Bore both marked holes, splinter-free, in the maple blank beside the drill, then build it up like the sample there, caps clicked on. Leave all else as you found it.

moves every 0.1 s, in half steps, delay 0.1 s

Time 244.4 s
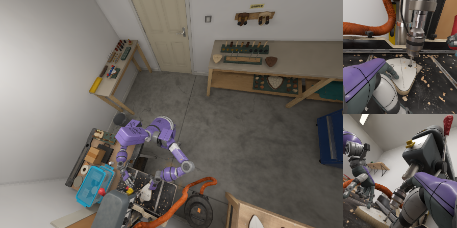C564 R334815216559554440537416461096t515487623i521606624m504606625r487607622e278841318 L372830212442581512513495599056t515502624i515405626m506457574r490460566e474776251

hold
Li499500499
hold
hold
hold
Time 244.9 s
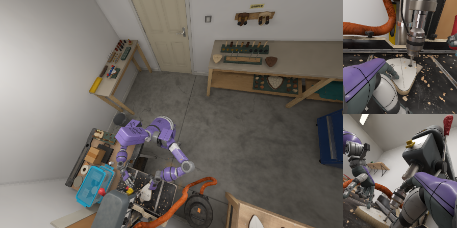C564 R334815216559554440537416461096t515487623i521606624m504606625r487607622e278841318 L372830212442581512513495599056t515502624i515405626m506457574r490460566e474776251

hold
hold
hold
hold
hold
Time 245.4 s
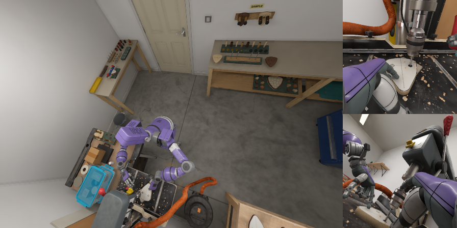C564 R334815216559554440537416461096t515487623i521606624m504606625r487607622e278841318 L372830212442581512513495599056t515502624i515404625m506457574r490460566e474776251

Rr498497500
hold
Li498500500
hold
Rr498499501
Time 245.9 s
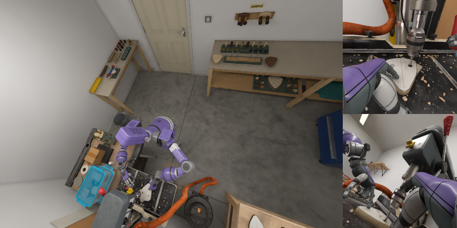C564 R334815216559554440537416461096t515487623i521606624m504606625r488606621e278841318 L372830212442581512513495599056t515502624i515404625m506457574r490460566e474776251

hold
Rr498499501
hold
hold
hold
